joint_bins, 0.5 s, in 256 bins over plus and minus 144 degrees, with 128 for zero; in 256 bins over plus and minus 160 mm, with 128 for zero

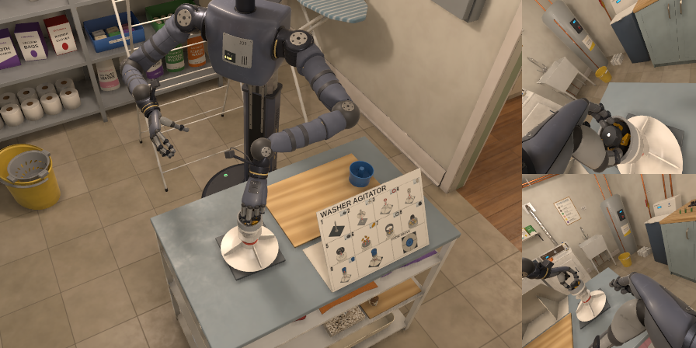R joints 32 43 -39 116 -113 42 -119, 503 -34 290, -12 88 -47, 99 13 0, 96, tips 15 -12 123, 21 106 124, 4 106 125, -13 107 122, -28 104 102. L joints 73 53 -80 94 49 -66 60, 629 301 210, 0 -1 -100, -98 -21 1, 42, tips 15 -18 124, 23 -75 125, 6 -75 125, -10 -41 66, -22 -40 59. Torso joints 784. Base. Camera 1506 731 1455, -62 -28 -73, -43 90 2

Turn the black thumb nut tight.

128 128 128 128 128 128 128 255 128 128 128 128 128 128 128 128 128 128 128 128 128 128 128 128 111 132 112 123 94 171 112 128 128 128 128 128 128 128 128 128 128 128 128 128 128 128 128 128 128 128
